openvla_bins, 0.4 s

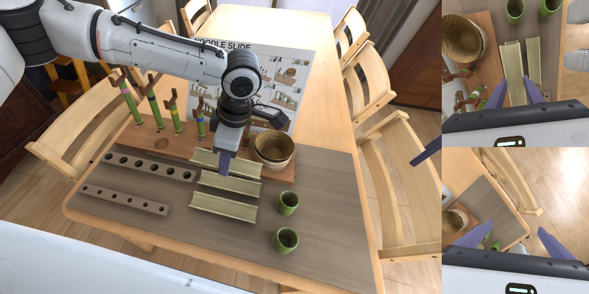R 410 71 335, 0 61 79, 50 68 -53, 128. L 14 41 520, -7 61 79, -26 76 -60, 46. Base. Head 14 52. Camera 1279, 0 -62 -79

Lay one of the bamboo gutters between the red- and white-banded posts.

128 128 128 128 128 128 255 142 59 151 131 123 132 73 128 128 128 128 128
